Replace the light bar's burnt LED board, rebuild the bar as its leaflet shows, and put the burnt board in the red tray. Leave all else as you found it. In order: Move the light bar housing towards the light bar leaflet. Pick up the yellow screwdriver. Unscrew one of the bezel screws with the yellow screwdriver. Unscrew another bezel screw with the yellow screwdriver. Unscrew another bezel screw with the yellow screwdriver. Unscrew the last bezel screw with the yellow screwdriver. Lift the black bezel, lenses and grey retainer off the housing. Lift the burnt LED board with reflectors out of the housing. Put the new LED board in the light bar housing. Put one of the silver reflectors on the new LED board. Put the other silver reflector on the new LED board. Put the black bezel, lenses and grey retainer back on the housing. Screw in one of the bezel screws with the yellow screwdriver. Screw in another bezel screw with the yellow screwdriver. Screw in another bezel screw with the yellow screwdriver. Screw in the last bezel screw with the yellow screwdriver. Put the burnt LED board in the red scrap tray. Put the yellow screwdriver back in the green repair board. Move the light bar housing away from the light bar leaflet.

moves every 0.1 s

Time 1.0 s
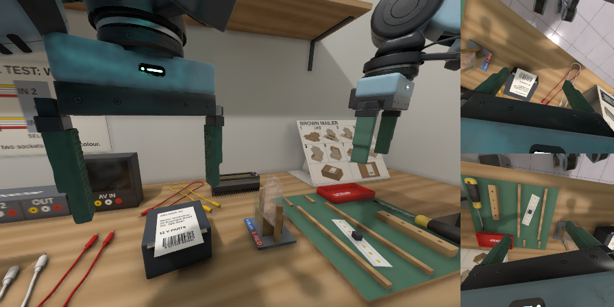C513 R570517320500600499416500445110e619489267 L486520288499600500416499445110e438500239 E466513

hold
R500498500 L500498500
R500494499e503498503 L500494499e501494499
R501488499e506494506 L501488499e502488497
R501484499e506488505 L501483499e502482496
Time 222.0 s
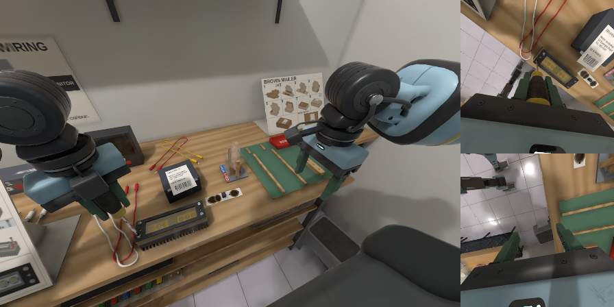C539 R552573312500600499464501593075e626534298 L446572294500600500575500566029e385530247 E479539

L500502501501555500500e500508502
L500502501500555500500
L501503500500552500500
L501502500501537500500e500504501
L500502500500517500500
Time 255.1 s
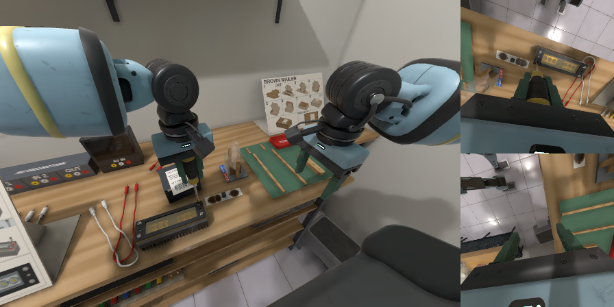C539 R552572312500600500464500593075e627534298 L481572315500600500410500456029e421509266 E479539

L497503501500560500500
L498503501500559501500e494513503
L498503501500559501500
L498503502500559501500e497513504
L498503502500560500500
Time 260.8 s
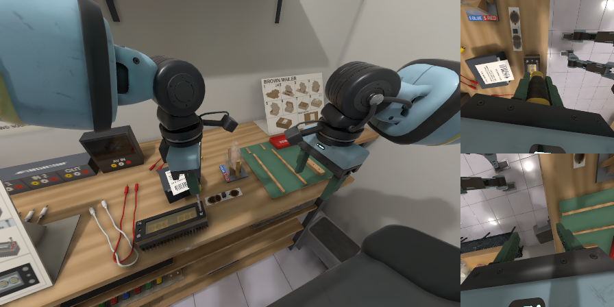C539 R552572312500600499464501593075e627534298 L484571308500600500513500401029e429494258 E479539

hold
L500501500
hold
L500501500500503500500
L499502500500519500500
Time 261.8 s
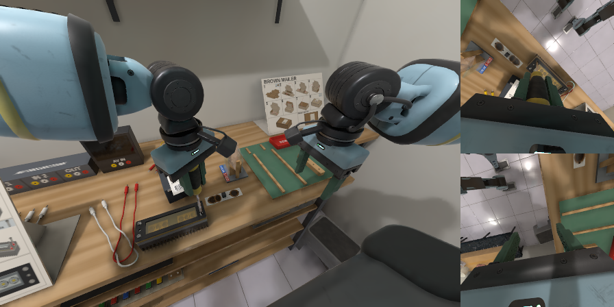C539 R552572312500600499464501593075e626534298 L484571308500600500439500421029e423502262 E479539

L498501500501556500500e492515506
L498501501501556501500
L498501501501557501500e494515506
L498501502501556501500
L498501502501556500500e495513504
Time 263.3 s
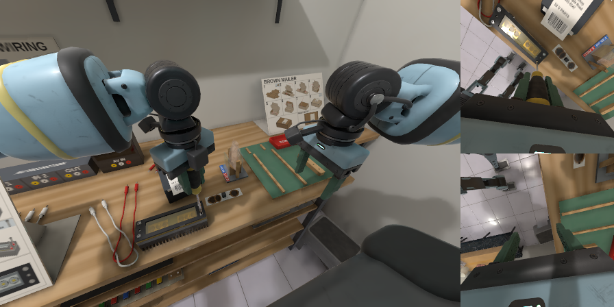C539 R552572312500600500464500593075e627534298 L484571309500600499571500570029e417523270 E479539

L501502500501556500500
L501502500501556500500
L501502500501554500500e500508502
L501502500500538500500
L500501500500518500500
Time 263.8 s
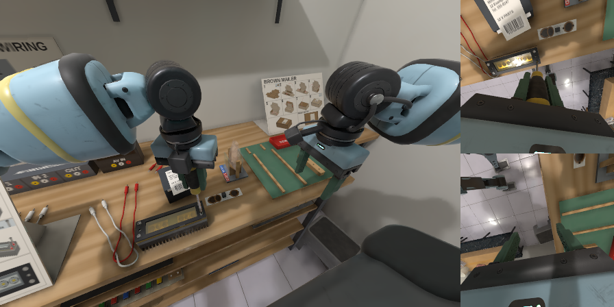C539 R552572312500600499464501593075e627534298 L484571309500600500599500483029e417527271 E479539

L500497500500492500500
L499493500500471501500
L499493500500455501500e501488497
L500497500500446500500e501487497
L499499500500442500500
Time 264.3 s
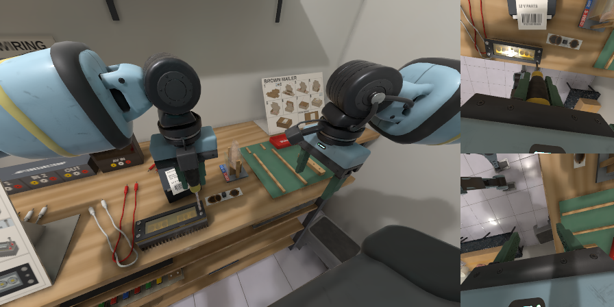C539 R552572312500600499464501593075e626534298 L484569309500600500592500539029e417523270 E479539

L499499500500441500500e500490497
L499502499499441500500
L500499499500441500500e501487496
L499499499500440500500
L499499499500440500500e500487495
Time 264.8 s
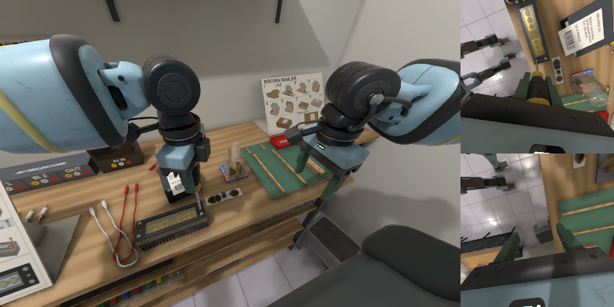C539 R552572312500600499464500593075e626534298 L483569308500600500505500600029e417518268 E479539

L500500499500441499500
L501500499500441499500e503487496
L500500499499441500500
L500499499499441500500e504486495
L501499499500441500500
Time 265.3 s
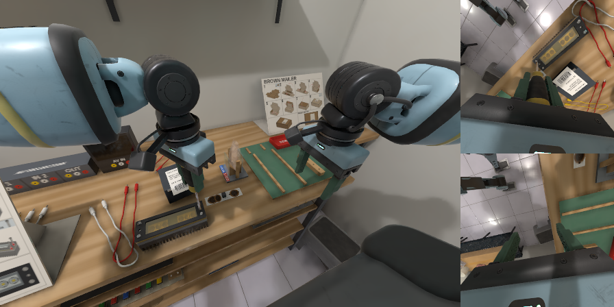C539 R552572312500600499464501593075e627534298 L483569308500600500413500549029e418511265 E479539

L501500499500441500500e505484494
L501500499500441500500
L502499500500441499500e507484494
L502500500500441499500
L501499500500441500500e510483493
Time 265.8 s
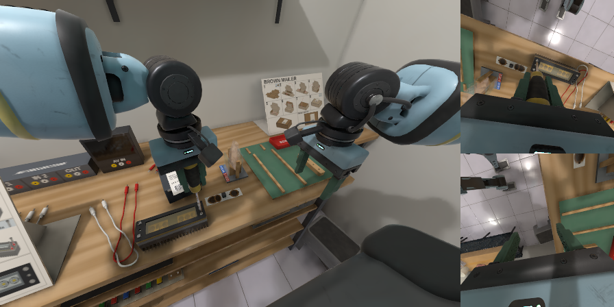C539 R552573312500600499464501593075e627534298 L484570308500600500418500443029e422503262 E479539

L501500500499441500500
L501499501500443499500
L501500501500456500500
L500502500500471500500e502499500
L500505500500485500500
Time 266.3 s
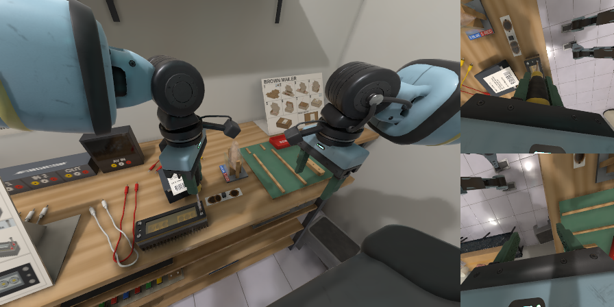C539 R552572312500600499464501593075e626534298 L484570308500600500492500400029e426497260 E479539

L500506500
L500504500
hold
hold
L499501500500518500500
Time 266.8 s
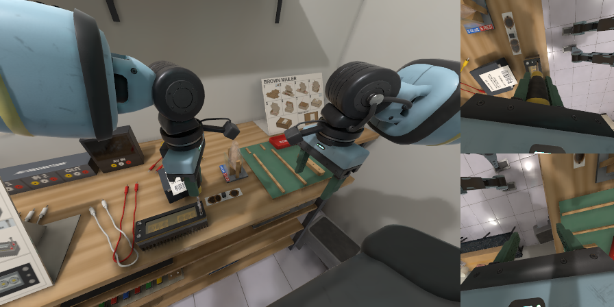C539 R552572312500600499464501593075e627534298 L484572308500600500496500400029e425498261 E479539

L499501500500537500500
L499502500500548500500e491514506
L499502500500553500500
L498502500500555500500
L498502500500556500500e492515505
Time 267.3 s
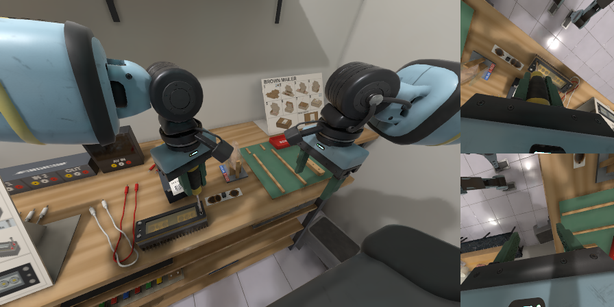C539 R552573312500600499464501593075e626534298 L484572308500600500422500438029e421506264 E479539

L498502501501556500500
L498502501501556501500
L498502501501556501500e496513505
L498502502501555501500
L498502502501555500500e497512504
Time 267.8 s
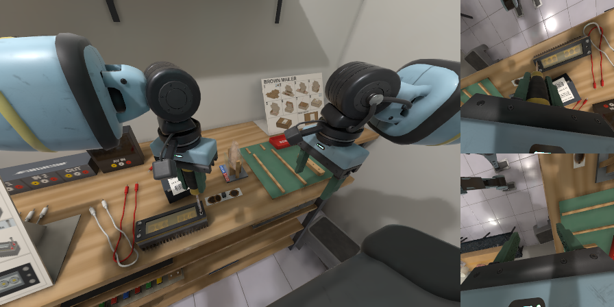C539 R552573312500600500464500593075e626534298 L483572308500600500407500536029e418513266 E479539

L498502502501556500500
L499502502501556500500
L499502502501556501500e499511504
L500502502501555501500
L500502502501556500500e500508503
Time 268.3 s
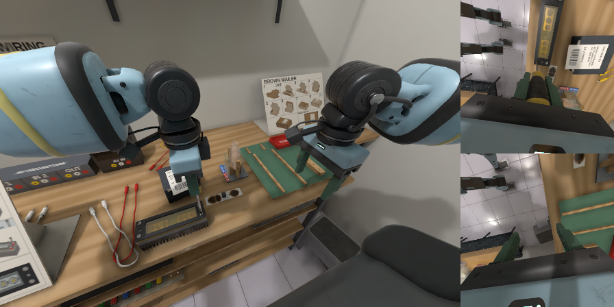C539 R552572312500600500464500593075e626534298 L483571308500600500483500599029e417519268 E479539

L500502502501556500500
L500502502501555500500
L500502502501555500500e500510503
L501502501501555500500
L501503501501556500500e500510503
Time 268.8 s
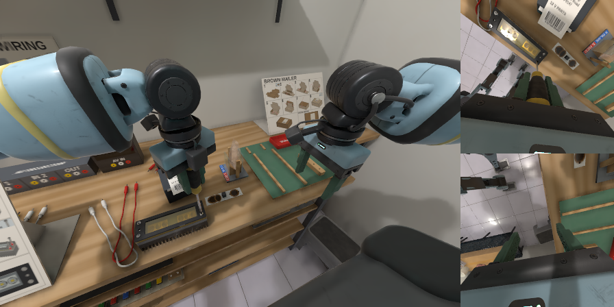C539 R552572312500600499464501593075e627534298 L484571308500600500576500565029e417524270 E479539

L501503500501556500500
L501503500500556500500e500507502
L501503500500553500500
L500503500500537500500
L500502500500518500500
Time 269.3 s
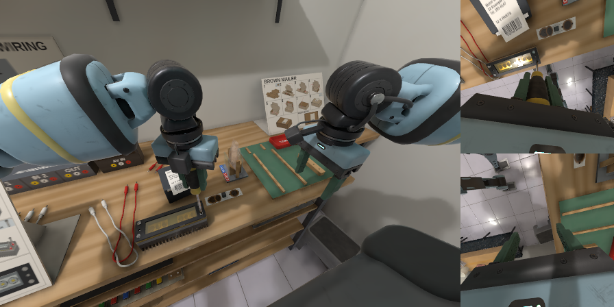C539 R552572312500600499464501593075e626534298 L484571309500600500598500479029e417528271 E479539

L499498500500493500500
L499494500500472500500e500492499
L499494500500456500500e500489497
L500497500500446500500e500489497
L499499500500442500500
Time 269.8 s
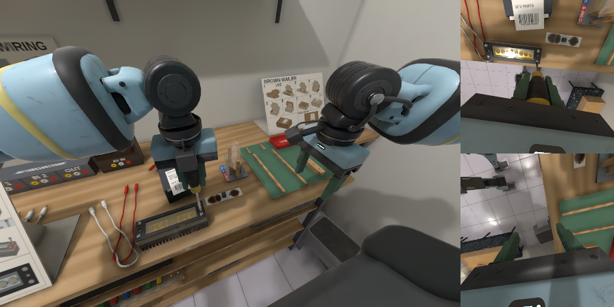C539 R552572312500600499464501593075e627534298 L484570308500600500594500534029e417524270 E479539

L499499500499441500500e500490497
L499499500499441500500
L499500500500440500500e499489496
L500500499500440500500
L499500499499441500500e500489496
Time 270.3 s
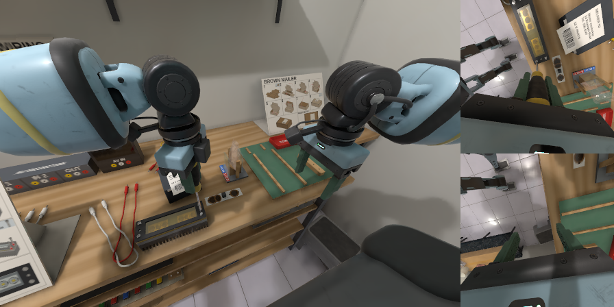C539 R552572312500600500464500593075e626534298 L483570308500600500511500599029e417519268 E479539

L500500499499441500500
L500499499500441500500e500488495
L500500499500441500500
L500500499500441500500e503485495
L501499499500440500500
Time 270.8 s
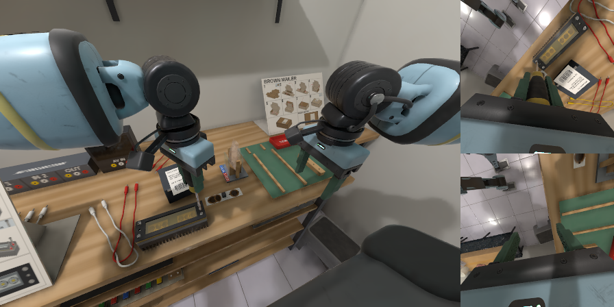C539 R552572312500600499464501593075e627534298 L483570308500600500416500554029e418513266 E479539

L501499499500441500500e505485495
L501500499499441499500
L501499500500441499500e506484494
L501500500500440500500
L502500500500440500500e510483494
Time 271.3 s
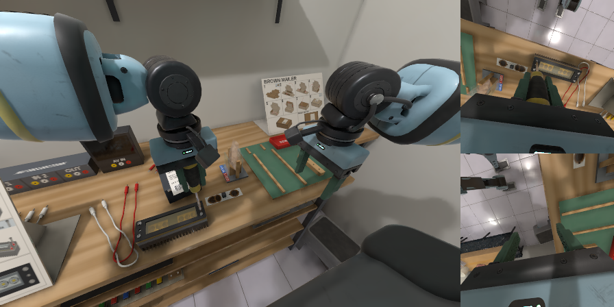C539 R552572312500600499464501593075e627534298 L484570308500600500415500448029e421505263 E479539

L502500500500441500500
L501499500500443500500e510484493
L500500500500456499500
L500501501500471499500
L500504500500485500500
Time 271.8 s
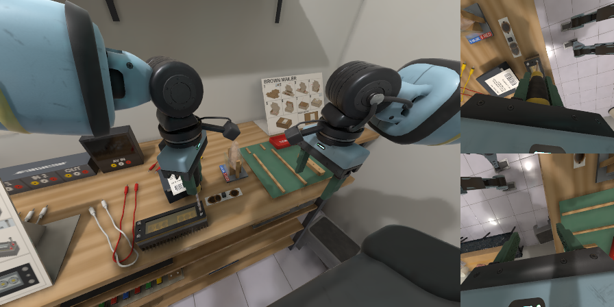C539 R552572312500600499464501593075e627534298 L484570308500600500487500401029e425498260 E479539

L500506500
L500504500
hold
hold
L499501500500518500500e498503502
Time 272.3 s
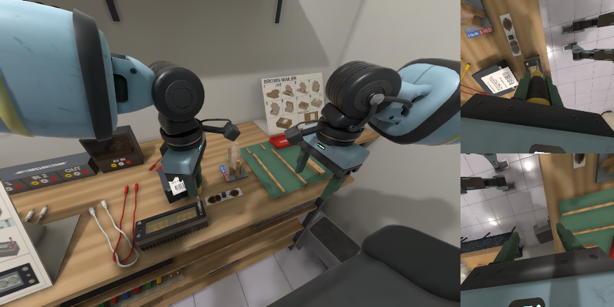C539 R552572312500600499464501593075e627534298 L484572308500600500491500400029e425498261 E479539

L499502500500537500500
L499502500500548500500
L499502500500552500500e492515506
L498502500500554500500
L498502500501555501500
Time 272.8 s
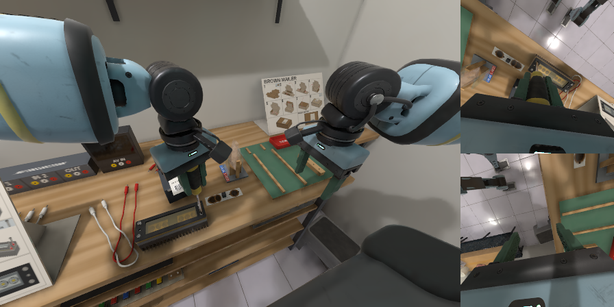C539 R552572312500600499464501593075e627534298 L484572308500600500419500442029e421505263 E479539

L498502500501555501500e493514505
L498502501500555500500
L498502502500555500500e496513505
L498502502501555501500
L498502501501555501500
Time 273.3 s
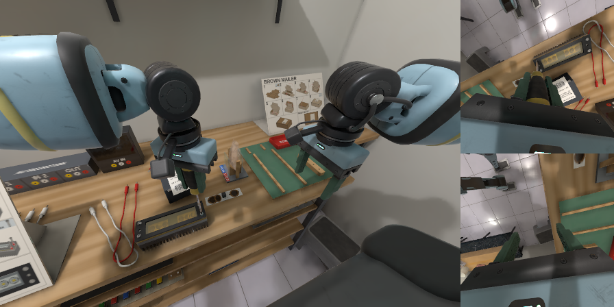C539 R552572312500600499464501593075e627534298 L483572308500600499408501539029e418512266 E479539

L498502502501555500500e497512504
L498502502501555500500
L499502502501555501500
L500502502501555501500e500511504
L500502502501555500500
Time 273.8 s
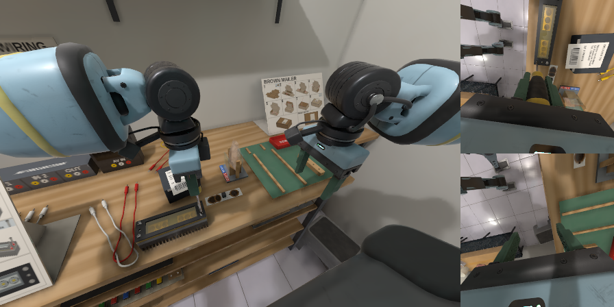C539 R552572312500600499464501593075e627534298 L483572308500600499485501599029e417519268 E479539

L500502502501555500500e498509502
L500502502501555500500
L501502501501555500500
L501503501501555500500e500510503
L501503501501555500500
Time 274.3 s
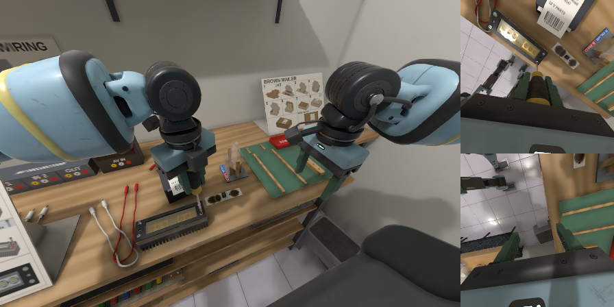C539 R552572312500600499464501593075e626534298 L484572309500600500577500564029e417524270 E479539

L501503501501555500500e500507502
L501503500501556500500
L501503500500553500500
L500503500500537500500
L500502500500517500500
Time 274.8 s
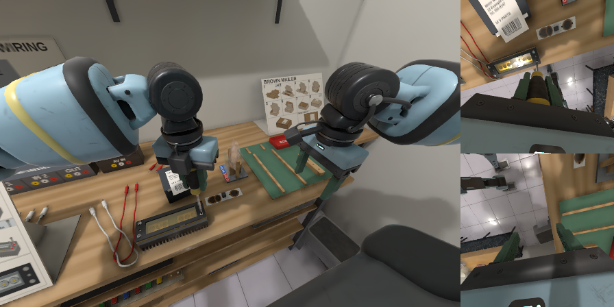C539 R552573312500600499464501593075e626534298 L484572309500600500598500478029e417528271 E479539

L499498500500493500500e500494499
L499494500500472500500
L499493500500455500500
L499497500500445500500e501490498
L499499500500442500500
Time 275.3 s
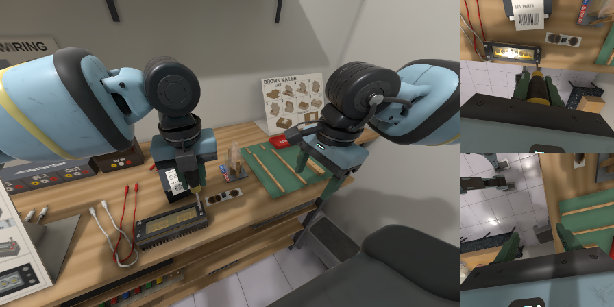C539 R552573312500600499464501593075e627534298 L484570309500600500594500534029e417525270 E479539

L499500500499441500500e501488497
L499500500499441500500
L499499500500441500500
L499499499500441500500e499490496
L500500499499441500500
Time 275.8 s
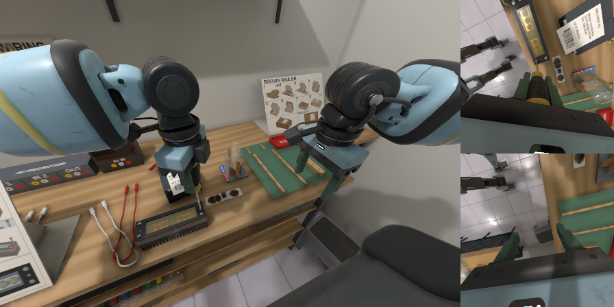C539 R552573312500600499464501593075e627534298 L483570309500600500511500599029e417519268 E479539

L500500499499441500500e503486496
L500500499500441500500
L500499498500441500500
L500500498500441500500e502487495
L501500499500441500500
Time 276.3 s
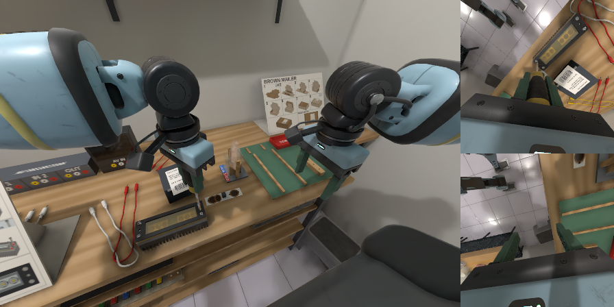C539 R552572312500600499464501593075e627534298 L483570308500600500416500554029e418512266 E479539

L502499500500441499500e506484495
L502500500500441499500
L501500499499441500500e507484494
L501500499499441500500
L501498500500441500500e508483493
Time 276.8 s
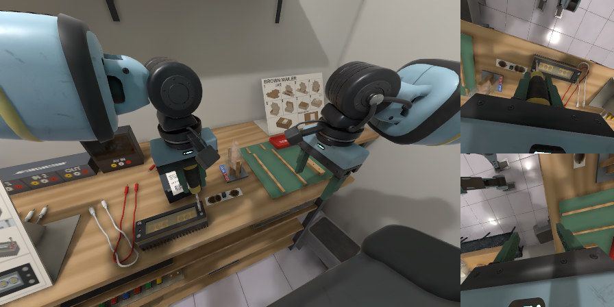C539 R552572312500600499464501593075e627534298 L484570307500600500414500448029e421504263 E479539

L501499501500440500500
L501500501500443500500e511484493
L501501500500456500500
L501501500500471500500
L500504500500485500500
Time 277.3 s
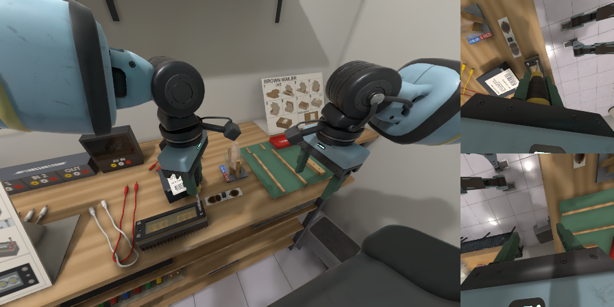C539 R552572312500600499464501593075e626534298 L484570308500600500486500401029e426497260 E479539

L500507500
hold
L500502500500500500500
hold
hold
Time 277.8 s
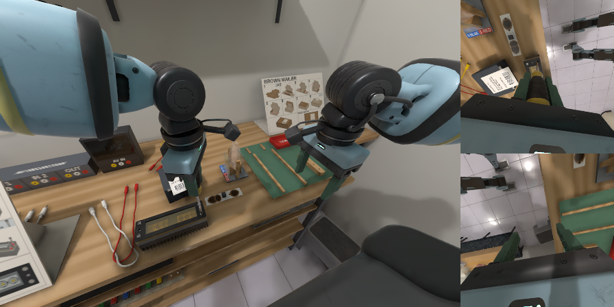C539 R552572312500600499464501593075e627534298 L484572308500600500491500400029e426497260 E479539

L499502500500525500500e495506503
L499503499500549500500
L498503499500558500500e488517507
L498503500500560500500
L497503500500560500500e490518507
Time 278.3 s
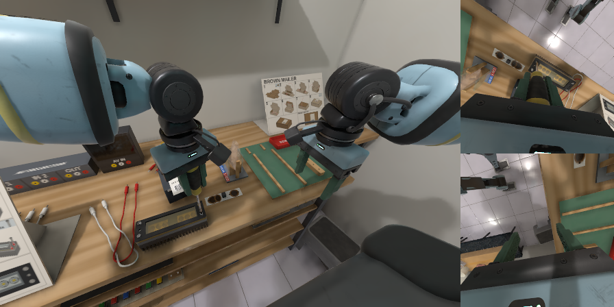C539 R552573312500600499464501593075e626534298 L484572308500600500416500445029e422504263 E479539

L497503501500560500500
L497503501500560500500e493516506
L498503501501560501500
L498503501501559501500
L498503502501559501500e496515505
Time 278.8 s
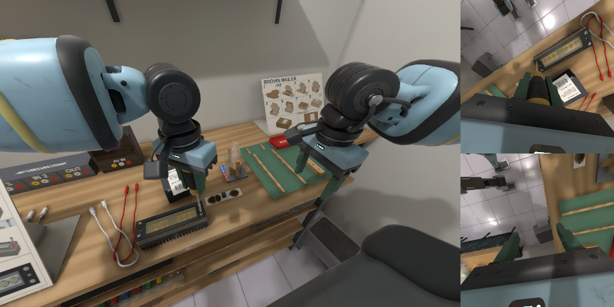C539 R552573312500600499464501593075e626534298 L483572308500600500413500550029e418513266 E479539

L498503503500559500500
L498503503500560500500e498512504
L499503502501560500500
L499503502502559501500
L500503502501560500500e499512504
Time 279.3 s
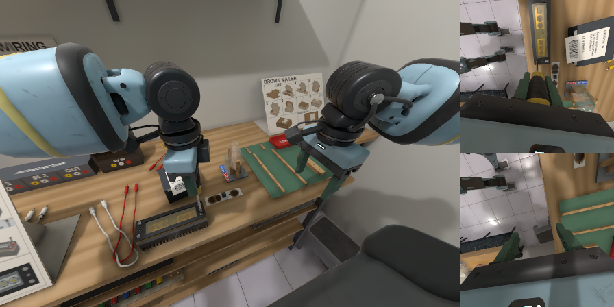C539 R552572312500600499464500593075e626534298 L483572308500600500505500600029e417519268 E479539

L500504502501560500500
L500504502501559500500
L500504502501560500500e501511504
L501504501501560500500e500507502
L501504501501560500500
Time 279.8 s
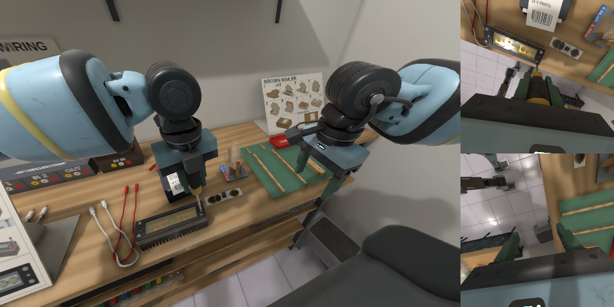C539 R552572312500600499464501593075e627534298 L484572309500600500591500540029e417524270 E479539

L501504500501559500500
L501504500500559500500e499511502
L500504500500560500500e500508502
L500504500500556500500e499507501
L500504499500536500500
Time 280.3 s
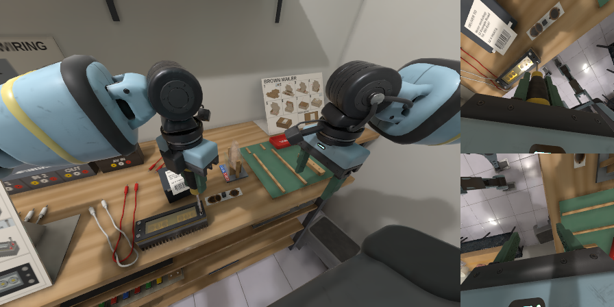C539 R552572312500600499464501593075e626534298 L484572309500600500582500443029e417528271 E479539

hold
hold
hold
L499498501499486500500
L499493501499469500500
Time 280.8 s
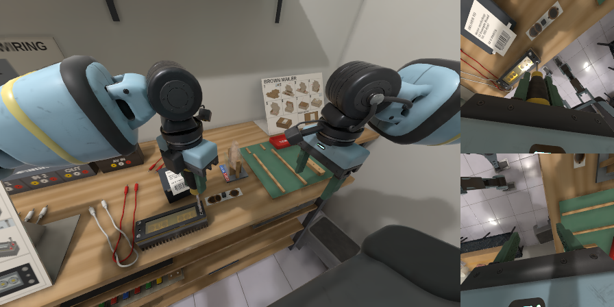C539 R552572312500600499464501593075e627534298 L484571309500600500587500451029e417528271 E479539

L499489501500454500500e502489498
L499489501500446500500e500485496
L497492500500443500500e499487496
L495496500500444500500e498489496
L492498499499445500500e495491495
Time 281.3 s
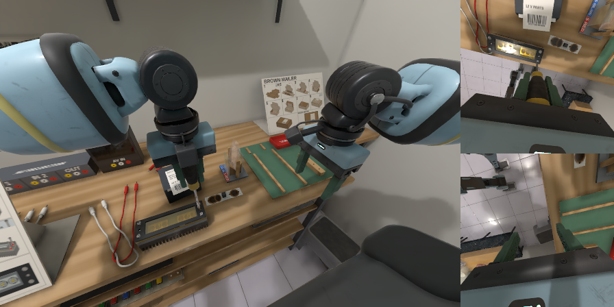C539 R552572312500600499464501593075e627534298 L483567309500600500588500548029e417522269 E479539

L490497498500445500500e492490493
L486499497500445500500e488491491
L484499497499444500500e488490490
L482499496499444500500e486489488
L481499495500445500500e486490488
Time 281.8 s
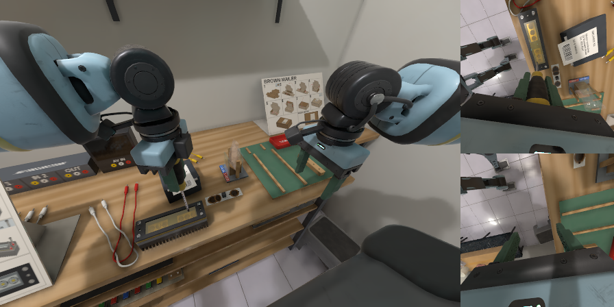C539 R552572312500600499464500593075e627534298 L474567307500600500503500600029e411517264 E479539

L480498495500445500500e485489486
L478499495499444500500e485491486
L478499495499444500500e486489485
L478500495500445500500e486489484
L478500495500445500500e486491484
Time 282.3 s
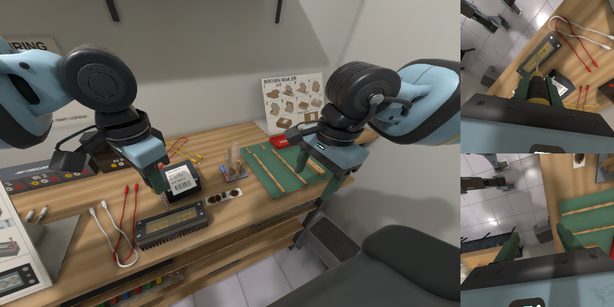C539 R552572312500600499464501593075e627534298 L462567304500600500415500553029e403511256 E479539

L478500495499445500500e488490484
L478500496499445500500e489490484
L479500496500445500500e490490484
L481501496500444500500e492490485
L482500496500444500500e494489486
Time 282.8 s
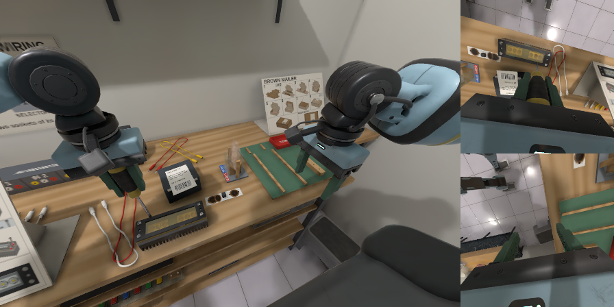C539 R552572312500600499464501593075e627534298 L451567302500600500412500453029e397506248 E479539

L484501497500445500500e496489487
L485501498500445500500e498488488
L488501499499445500500e500489490
L490500500500445500500e503488492
L493502500500444500500e505488494
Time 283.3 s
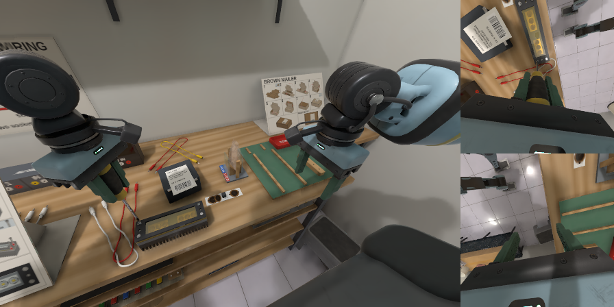C539 R552572312500600499464501593075e627534298 L444568301500600500496500400029e397500242 E479539

L496501500500448500500e507487495
L499501500500468500500
L500500500500489500500
hold
hold
L500499500500500500500
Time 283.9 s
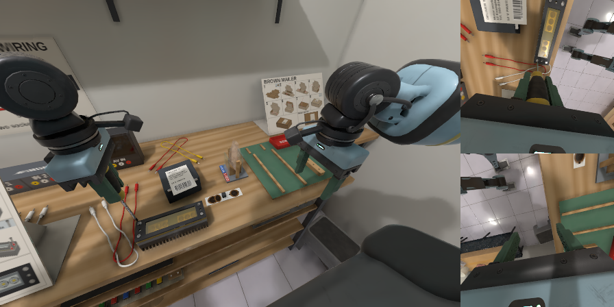C539 R552573312500600499464501593075e627534298 L443568301500600500534500406029e399496241 E479539

hold
hold
hold
L500508500e496508503
L500514500e492515506
L500511500
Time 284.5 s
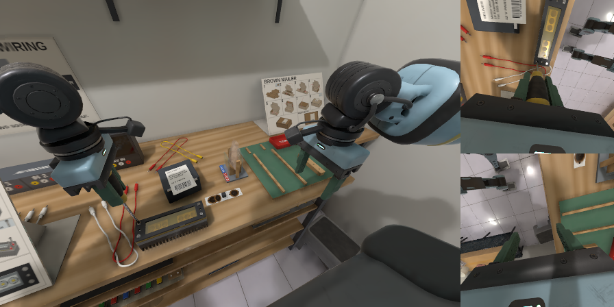C539 R552572312500600499464501593075e627534298 L444571301500600500534500406029e397499242 E479539

hold
hold
hold
L499503500500519499500
L499503500500538500500
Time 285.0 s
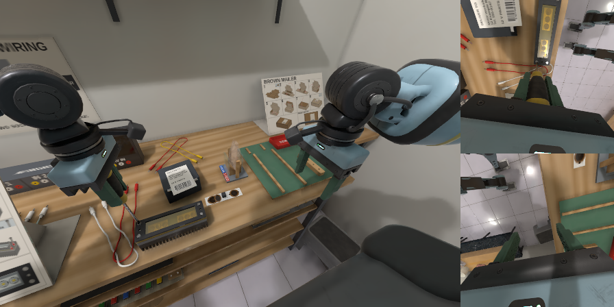C539 R552572312500600499464501593075e626534298 L443571301500600500524500403029e396501242 E479539

L499503499500550500500e492514503
L499502499500555500500
L499502499500557500500e493512502
L498502499500557500500
L498502499500557500500
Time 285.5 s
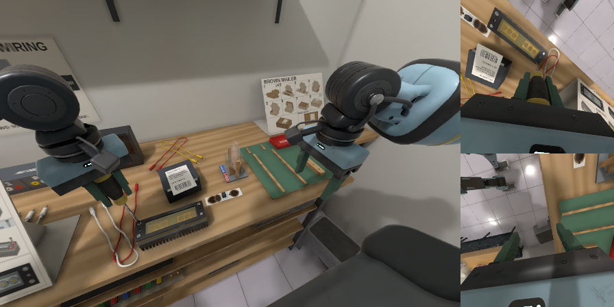C539 R552572312500600499464500593075e626534298 L443571301500600500431500427029e392508244 E479539

L498502500500557501500e495511502
L498502500500558501500
L498502500501558501500e496510502
L497502500501558500500
L497502501500557501500
